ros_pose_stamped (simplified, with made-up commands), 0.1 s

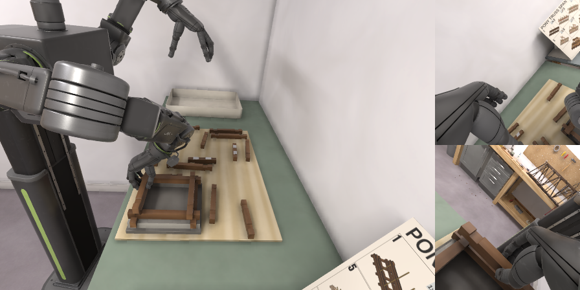R 315 -131 92, 0 0 -100, -97 -24 0, 14, tips 13 26 105, 17 52 105, 3 52 105, -11 50 103, -23 48 91. L 411 18 428, 0 0 -100, -100 0 0, 81, tips 13 10 103, 18 -89 104, 3 -90 105, -11 -90 102, -24 -88 86. Base. Camera 557 -619 556, -7 85 -52, 99 13 8
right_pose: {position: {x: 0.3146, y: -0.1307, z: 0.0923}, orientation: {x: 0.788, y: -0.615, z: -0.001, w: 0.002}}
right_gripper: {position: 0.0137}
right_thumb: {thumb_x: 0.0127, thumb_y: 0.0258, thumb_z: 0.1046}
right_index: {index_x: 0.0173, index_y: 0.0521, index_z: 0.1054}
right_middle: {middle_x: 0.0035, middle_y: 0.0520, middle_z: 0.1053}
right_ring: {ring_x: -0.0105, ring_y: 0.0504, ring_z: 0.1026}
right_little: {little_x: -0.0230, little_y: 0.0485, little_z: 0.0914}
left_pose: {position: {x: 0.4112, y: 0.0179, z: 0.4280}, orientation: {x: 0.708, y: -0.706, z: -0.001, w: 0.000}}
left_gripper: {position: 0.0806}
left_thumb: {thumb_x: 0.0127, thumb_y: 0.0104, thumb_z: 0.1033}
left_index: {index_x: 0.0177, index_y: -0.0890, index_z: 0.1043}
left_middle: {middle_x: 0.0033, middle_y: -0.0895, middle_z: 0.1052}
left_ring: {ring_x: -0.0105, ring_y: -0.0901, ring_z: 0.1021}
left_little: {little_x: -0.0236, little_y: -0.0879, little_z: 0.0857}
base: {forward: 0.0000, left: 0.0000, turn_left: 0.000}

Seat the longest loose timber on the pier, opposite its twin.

right_pose: {position: {x: 0.3163, y: -0.1297, z: 0.0845}, orientation: {x: 0.788, y: -0.615, z: -0.007, w: 0.003}}
right_gripper: {position: 0.0000}
right_thumb: {thumb_x: 0.0121, thumb_y: 0.0289, thumb_z: 0.1038}
right_index: {index_x: 0.0171, index_y: 0.0507, index_z: 0.1055}
right_middle: {middle_x: 0.0035, middle_y: 0.0525, middle_z: 0.1051}
right_ring: {ring_x: -0.0104, ring_y: 0.0494, ring_z: 0.1023}
left_pose: {position: {x: 0.4112, y: 0.0178, z: 0.4281}, orientation: {x: 0.708, y: -0.706, z: -0.001, w: 0.000}}
base: {forward: -0.0001, left: 0.0000, turn_left: 0.000}
